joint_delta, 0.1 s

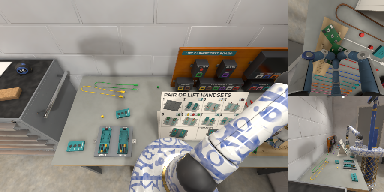R joints 51 49 -25 91 27 46 -80, 248 -479 86, 1 0 -100, 99 -13 1, 7, tips 0 -11 133, 10 6 133, -10 5 133. Torso joints 580. Base. Camera 13 151 793, 58 0 -82, 0 -100 0

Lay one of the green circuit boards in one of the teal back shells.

R459451491563487492524493t500506497i491495493m508496494 B500500500
